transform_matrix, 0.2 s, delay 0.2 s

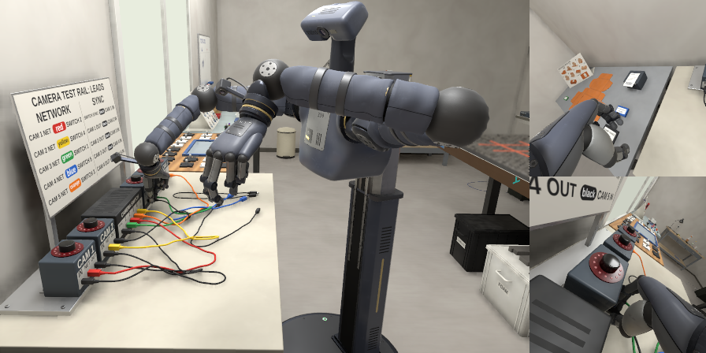R 574 -310 51, 5 -7 -100, -36 -93 5, 6, tips 15 36 123, 23 57 125, 9 57 124, -10 43 56, -22 42 51. L 494 362 301, 5 -6 -100, -82 -58 -1, 33, tips 15 -22 124, 23 -71 125, 6 -71 125, -10 -40 66, -22 -39 59. Base. Camera 661 995 544, -34 -89 -31, -93 35 1
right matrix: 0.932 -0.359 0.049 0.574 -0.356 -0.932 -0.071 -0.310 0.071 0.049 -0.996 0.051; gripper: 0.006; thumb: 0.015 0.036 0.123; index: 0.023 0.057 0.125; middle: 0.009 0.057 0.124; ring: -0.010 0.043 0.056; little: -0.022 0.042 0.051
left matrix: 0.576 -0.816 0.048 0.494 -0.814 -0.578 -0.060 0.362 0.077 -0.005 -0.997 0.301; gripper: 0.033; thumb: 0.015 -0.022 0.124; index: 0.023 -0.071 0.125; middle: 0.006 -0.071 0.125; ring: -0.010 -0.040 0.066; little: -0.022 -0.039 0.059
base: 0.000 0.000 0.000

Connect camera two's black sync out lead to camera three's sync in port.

right matrix: 0.932 -0.359 0.055 0.583 -0.355 -0.932 -0.072 -0.312 0.077 0.047 -0.996 0.050; gripper: 0.000; thumb: 0.021 0.071 0.105; index: 0.020 0.040 0.117; middle: 0.005 0.040 0.115; little: -0.021 0.041 0.052
left matrix: 0.576 -0.816 0.047 0.495 -0.814 -0.578 -0.059 0.361 0.075 -0.004 -0.997 0.301; thumb: 0.015 -0.022 0.125; index: 0.024 -0.070 0.125; little: -0.021 -0.040 0.058
